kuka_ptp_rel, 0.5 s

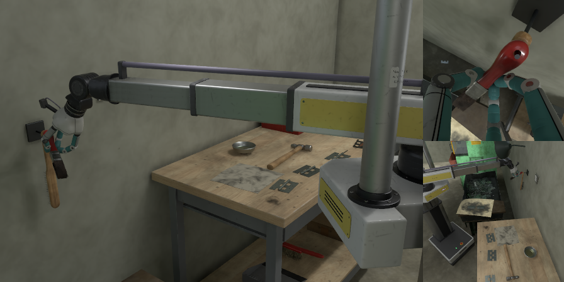R joints -59 220 231 2 -54 104, 574 892 272, 27 51 -81, 73 -66 -17, 15, tips 0 -26 146, 4 7 142, -10 7 143. Torso joints 892. Camera -737 511 722, 94 -7 -33, -8 -100 -2

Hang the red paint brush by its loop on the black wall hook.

PTP_REL {A1 0.98, A2 10.0, A3 10.0, A4 3.50, A5 -3.46, A6 -4.76}
GRIP(0.3)
SET_middle({middle_x 1.0, middle_y -0.3, middle_z -1.1})
